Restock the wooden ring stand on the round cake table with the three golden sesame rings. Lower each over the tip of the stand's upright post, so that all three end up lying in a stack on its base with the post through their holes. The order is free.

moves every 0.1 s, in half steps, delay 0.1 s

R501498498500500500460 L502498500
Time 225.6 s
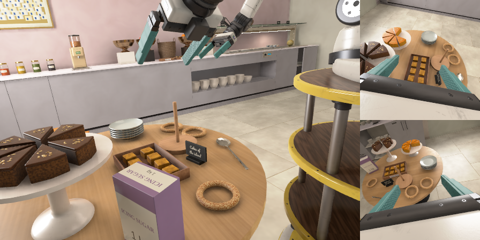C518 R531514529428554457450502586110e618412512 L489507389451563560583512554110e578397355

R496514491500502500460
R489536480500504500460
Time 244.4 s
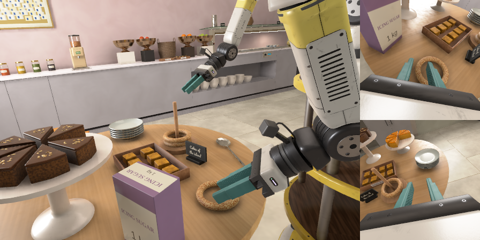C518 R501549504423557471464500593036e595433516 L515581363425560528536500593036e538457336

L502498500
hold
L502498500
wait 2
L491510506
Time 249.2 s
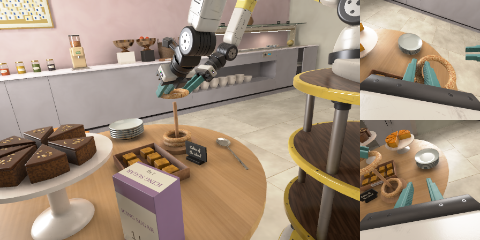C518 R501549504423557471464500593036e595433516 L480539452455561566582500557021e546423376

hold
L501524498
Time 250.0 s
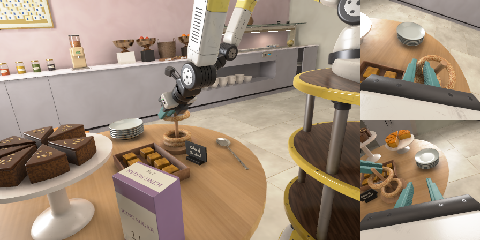C518 R501549504423557471464500593036e595433516 L480563452455560566583499556021e537439381

L503564497e479560507
L501542498e487540505
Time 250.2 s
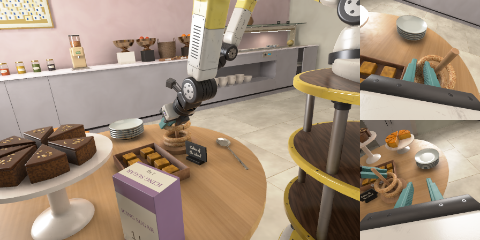C518 R501549504423557471464500593036e595432516 L480571452455560566583500556021e534447383

L501522498e493524504
L502510500e496514501
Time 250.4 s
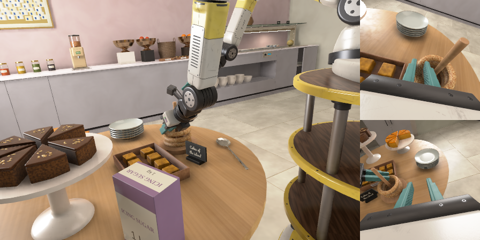C518 R501549504423557471464500593036e595432516 L479575452455560566583500556021e532451383

L502508500498500500511e496512501
L501504498e498508500
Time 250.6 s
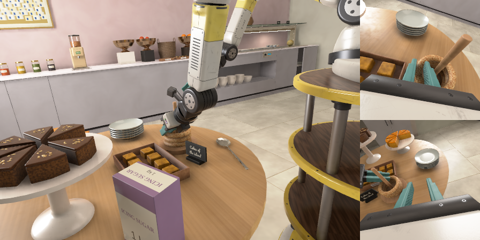C518 R501549504423557471464500593036e595432516 L480576452455560566583500556021e532453384

hold
hold
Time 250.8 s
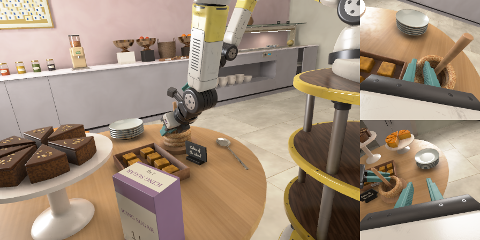C518 R501549504423557471464500593036e595432516 L480576452455560566583500556021e532453384

L502500500
hold
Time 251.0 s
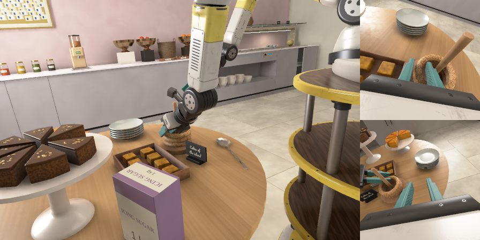C518 R501549504423557471464500593036e595433516 L480577452455560566583500556032e532453384

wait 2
L503474495
L505450488502500500504
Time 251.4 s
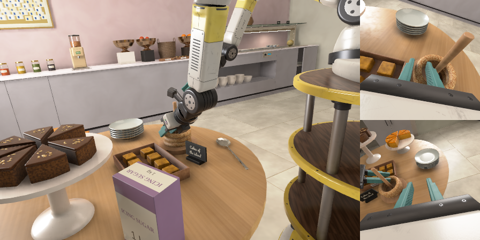C518 R501549504423557471464500593036e595433516 L480577452455560566583500556032e532453384

L507440478
L502440465
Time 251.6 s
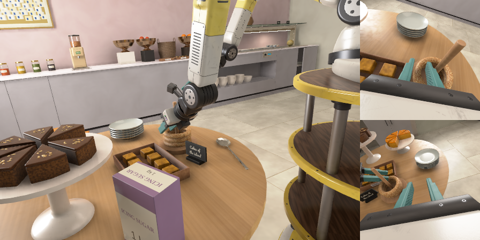C518 R501549504423557471464500593036e595433516 L480572451455560566583500556032e533449382

L497442445500500500500
L493446428
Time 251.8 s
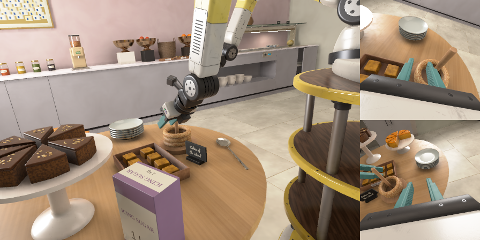C518 R501549504423557470464500593036e595433516 L480565447455560566583500556036e535443379

L492448422
L491448420
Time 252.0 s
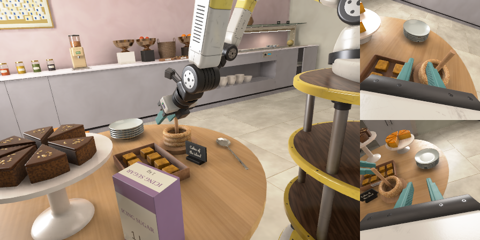C518 R501549504423557470464500593036e595433516 L479559440455560566582500557036e537437372

L491448420
L492450424
